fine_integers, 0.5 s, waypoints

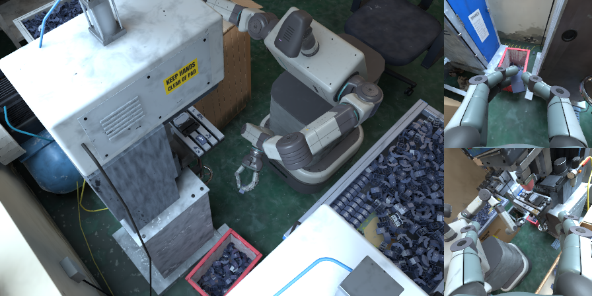R 505 -391 1104, 37 80 -47, 69 -58 -44, 126, tips 0 -75 146, 12 74 147, -12 74 147. L 595 77 520, 78 30 -55, 29 -95 -10, 9, tips 0 14 144, 12 -7 143, -12 -17 147. Camera 1105 577 2100, -31 -39 -87, -75 67 -3
50480,-39120,110353,-20872,-6669,-8884,12610,0,-7490,14558,1151,7366,14673,-1152,7366,14673,59453,7715,51979,-25616,-3146,-13589,908,0,1393,14449,1152,-743,14343,-1151,-1706,14665

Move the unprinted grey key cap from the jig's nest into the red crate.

50482,-39135,110304,-20871,-6667,-8863,12610,0,-7487,14560,1151,7360,14675,-1152,7360,14675,67455,15039,35735,-27033,-3059,-11520,7,0,671,14146,1152,-715,14330,-1151,-432,14184
